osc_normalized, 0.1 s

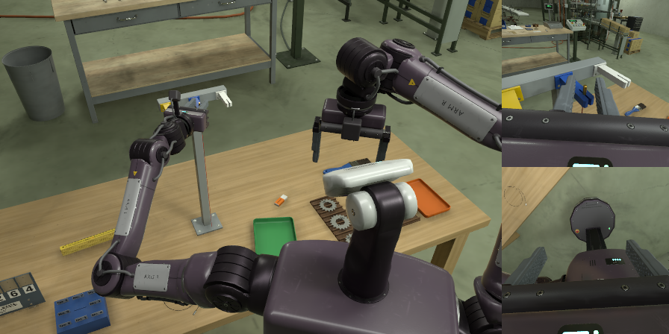R 302 59 693, 0 0 -100, 0 -100 0, 110. L 615 489 574, 99 -1 -11, -1 -100 0, 25. Camera -419 57 1252, 74 20 -64, 25 -97 -1

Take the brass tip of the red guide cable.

[0.000, 0.000, 0.000, 0.000, 0.000, 0.000, -1.00, 0.000, 0.000, 0.000, 0.000, 0.000, 0.000, 1.00]
